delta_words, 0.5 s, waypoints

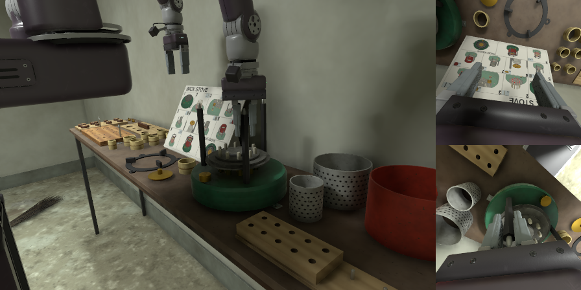R 55 151 623, 0 100 0, -99 0 13, 23. L -147 14 1044, 1 100 0, -60 0 80, 94. Base. Camera 352, -2 28 96, 100 6 0

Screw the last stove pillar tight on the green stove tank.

R right 0 ccw 69 L right 0 B500500500
